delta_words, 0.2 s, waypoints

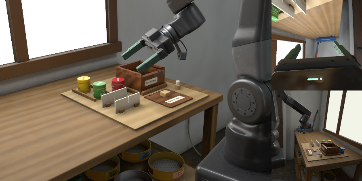R -11 277 958, -80 52 -30, 39 8 -92, 110. Base. Camera 474, 0 36 93, 100 1 0

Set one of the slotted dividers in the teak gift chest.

R right 10 down 10 away 60 tipaway 30 ccw 5 tipright 36 B500500500
